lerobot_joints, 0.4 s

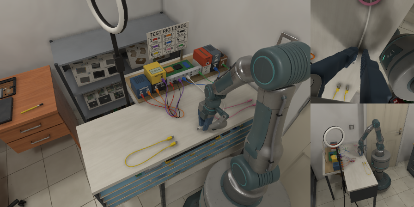R joints 10 7 140 7 34 -110, 347 -40 19, -1 7 -100, -100 -7 1, 13. Torso joints 90. Base. Camera -101 427 873, 63 -27 -73, -45 -89 -6
{"j1.pos": 10.4, "j2.pos": 7.4, "j3.pos": 140.5, "j4.pos": 7.4, "j5.pos": 33.7, "j6.pos": -110.3, "grip.pos": 14, "t1.pos": 90.4, "forward.pos": 0.0, "left.pos": 0.0, "turn_left.pos": 0.0}

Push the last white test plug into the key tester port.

{"j1.pos": 9.1, "j2.pos": 11.8, "j3.pos": 135.4, "j4.pos": 4.5, "j5.pos": 40.0, "j6.pos": -106.3, "grip.pos": 15, "t1.pos": 90.1, "forward.pos": 0.1, "left.pos": 0.0, "turn_left.pos": 0.0}
